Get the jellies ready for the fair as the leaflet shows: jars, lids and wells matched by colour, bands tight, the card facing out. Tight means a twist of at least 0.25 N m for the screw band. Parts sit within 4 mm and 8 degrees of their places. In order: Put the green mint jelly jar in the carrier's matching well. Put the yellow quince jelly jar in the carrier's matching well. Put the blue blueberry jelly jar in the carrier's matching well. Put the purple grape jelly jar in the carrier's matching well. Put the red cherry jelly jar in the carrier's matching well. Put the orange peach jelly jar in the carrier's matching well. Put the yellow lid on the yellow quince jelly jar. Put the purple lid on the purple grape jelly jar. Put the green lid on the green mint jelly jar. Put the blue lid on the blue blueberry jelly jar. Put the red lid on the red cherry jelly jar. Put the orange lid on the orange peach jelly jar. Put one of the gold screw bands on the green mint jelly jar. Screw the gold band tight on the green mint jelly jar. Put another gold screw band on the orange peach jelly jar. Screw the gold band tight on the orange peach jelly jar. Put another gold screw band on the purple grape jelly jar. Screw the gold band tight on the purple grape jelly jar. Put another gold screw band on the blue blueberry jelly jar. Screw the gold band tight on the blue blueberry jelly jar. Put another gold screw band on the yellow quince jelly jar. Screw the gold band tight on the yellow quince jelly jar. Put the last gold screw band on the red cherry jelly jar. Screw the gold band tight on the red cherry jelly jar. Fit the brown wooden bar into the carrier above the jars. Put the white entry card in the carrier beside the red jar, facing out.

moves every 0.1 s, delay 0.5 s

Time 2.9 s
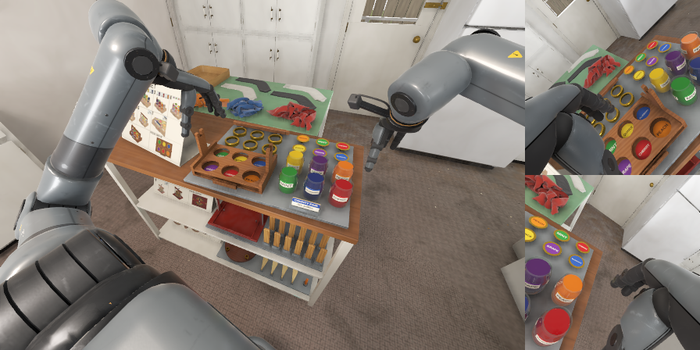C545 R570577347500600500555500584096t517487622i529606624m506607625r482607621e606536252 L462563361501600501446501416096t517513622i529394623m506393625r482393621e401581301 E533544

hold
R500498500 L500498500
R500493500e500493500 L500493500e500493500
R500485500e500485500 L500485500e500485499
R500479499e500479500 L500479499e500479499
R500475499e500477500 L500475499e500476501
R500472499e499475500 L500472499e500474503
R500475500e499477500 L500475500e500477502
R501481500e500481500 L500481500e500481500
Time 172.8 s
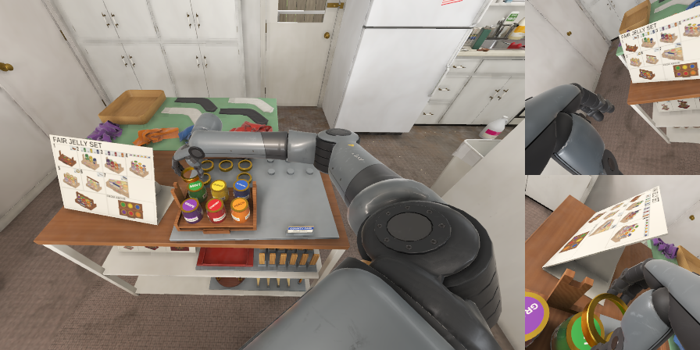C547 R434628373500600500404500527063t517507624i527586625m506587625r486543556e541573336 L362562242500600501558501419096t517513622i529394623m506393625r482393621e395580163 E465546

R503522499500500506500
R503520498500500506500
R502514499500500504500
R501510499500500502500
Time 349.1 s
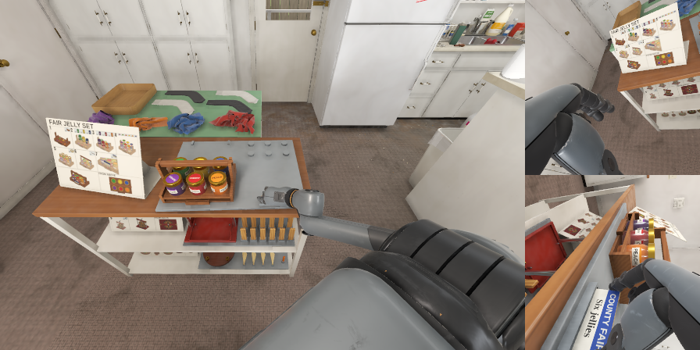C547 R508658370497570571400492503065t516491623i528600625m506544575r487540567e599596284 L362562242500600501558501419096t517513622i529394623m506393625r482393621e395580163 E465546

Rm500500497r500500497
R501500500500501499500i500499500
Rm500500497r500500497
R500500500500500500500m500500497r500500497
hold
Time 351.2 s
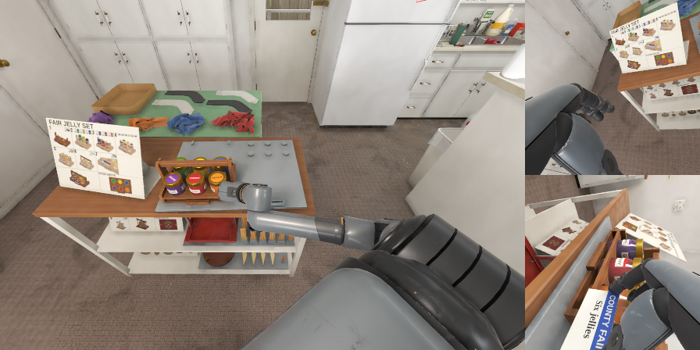C547 R467650369498570571400493504061t517493624i528597626m506544568r487541561e575608300 L362562242500600501558501419096t517513622i529394623m506393625r482393621e394580163 E465546

R471500498500499500500
R487500499
hold
hold
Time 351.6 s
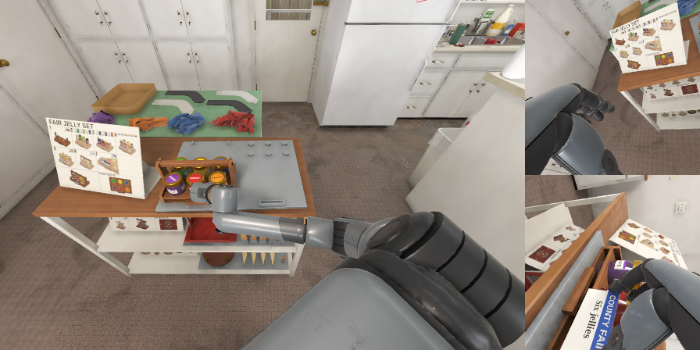C547 R443650368498570571400493504061t517493624i528597626m506544568r487541561e554614304 L362562242500600501558501419096t517513622i529394623m506393625r482393621e395580163 E465546

R501500501
R500500501501500500500
R498500503504500498500
R497501504507500495500
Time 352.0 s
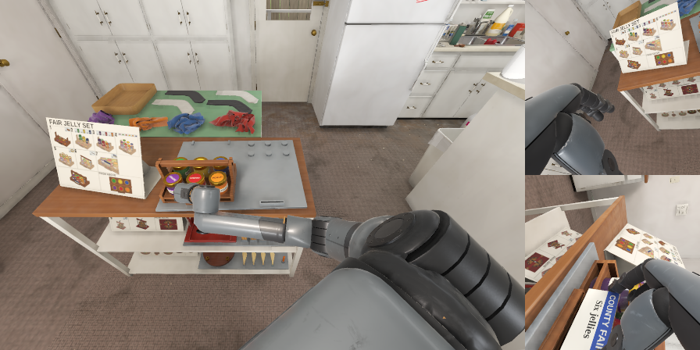C547 R432650367498570571400494503061t517493624i528597626m506544568r487541561e541615305 L362562242500600501558501419096t517513622i529394623m506393625r482393621e395580163 E465546

R497504503509500494500
R498506501509500494500
R499504500
R500501500
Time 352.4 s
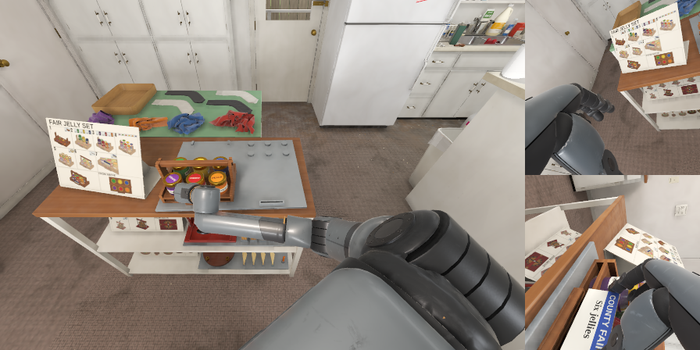C547 R432650367498569572400494503061t517493624i528597626m506544568r487541561e541615305 L362562242500600501558501419096t517513622i529394623m506393625r482393621e395580163 E465546

hold
hold
R501501500501500499500
R501502499
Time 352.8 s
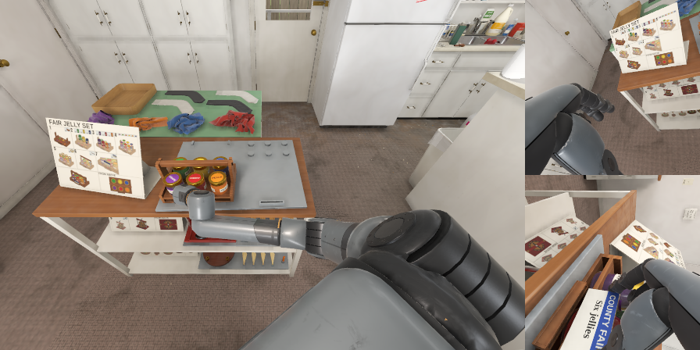C547 R431651369503560580400502503061t517493624i528597626m506544568r487541561e538615305 L362562242500600501558501419096t517513622i529394623m506393625r482393621e395580163 E465546

R500503499
R501503499
R502501499
R503500499
R503501499
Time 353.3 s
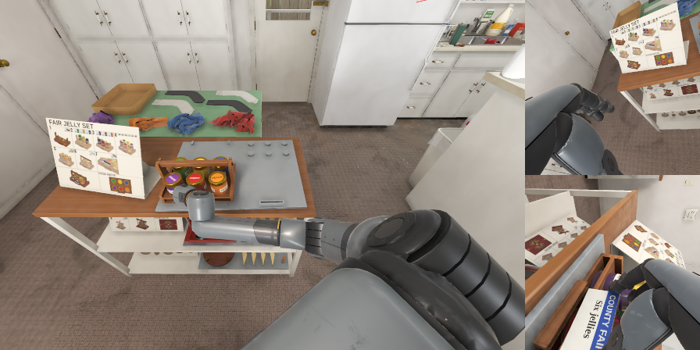C547 R431652369504560580400502503061t517493624i528597626m506544568r487541561e538615305 L362562242500600501558501419096t517513622i529394623m506393625r482393621e395580163 E465546

R503501499
R503500499
R504500499
R503501499
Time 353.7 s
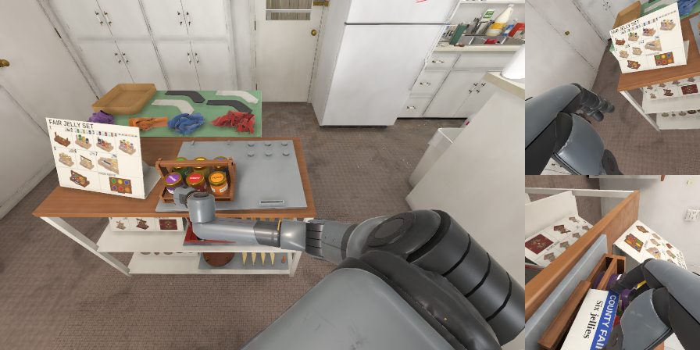C547 R432653369504559580400502503061t517493624i528597626m506544568r487541561e538615304 L362562242500600501558501419096t517513622i529394623m506393625r482393621e395580163 E465546

R502501499
R502501500
hold
Rt500506501i501501500
